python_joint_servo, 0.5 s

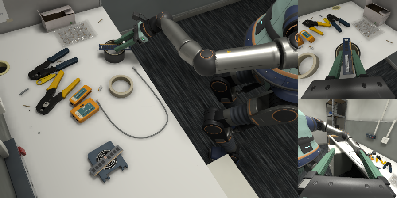R joints 46 32 -18 86 -52 90 -60, 437 -106 316, -22 97 -7, 97 23 5, 80. L joints 73 22 -92 72 -154 68 89, 671 176 62, 72 26 -64, 35 -94 2, 29. Torso joints 277. Camera 403 996 1016, 6 -54 -84, -96 -28 11
right.servo_j([0.805, 0.558, -0.317, 1.509, -0.912, 1.564, -1.050])
right.gripper.move(0.080)
left.servo_j([1.280, 0.379, -1.599, 1.253, -2.687, 1.188, 1.547])
left.gripper.move(0.029)
torso.move(0.277)

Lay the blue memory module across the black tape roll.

left.servo_j([1.279, 0.380, -1.597, 1.256, -2.680, 1.189, 1.545])
left.gripper.move(0.045)
